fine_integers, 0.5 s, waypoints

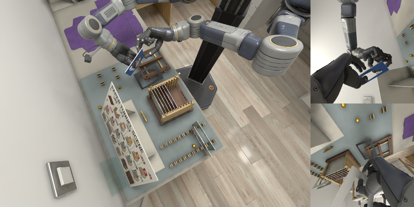R 470 -273 239, 4 96 -29, -36 -26 -90, 12, tips 18 27 107, 18 64 108, 6 45 64, -10 42 58, -22 41 52. L 436 -251 318, 93 -18 -33, 8 95 -30, 18, tips 15 -30 124, 24 -63 125, 6 -63 125, -10 -40 66, -21 -39 59. Base. Camera 760 -16 813, -29 -16 -94, -47 88 -1
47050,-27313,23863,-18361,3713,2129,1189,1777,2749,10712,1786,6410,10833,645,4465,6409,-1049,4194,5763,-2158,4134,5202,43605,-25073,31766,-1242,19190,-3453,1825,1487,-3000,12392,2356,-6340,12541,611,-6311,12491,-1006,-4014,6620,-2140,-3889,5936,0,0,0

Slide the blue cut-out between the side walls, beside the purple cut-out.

47059,-27306,23859,-18363,3715,2132,0,1736,3060,10525,1870,5874,10600,646,4472,6410,-1068,4214,5753,-2078,4058,5255,43654,-24997,31795,-1244,19191,-3462,781,1487,-3400,12392,2362,-5604,12553,610,-5718,12497,-1013,-4017,6550,-2081,-3884,5859,11,-2,2
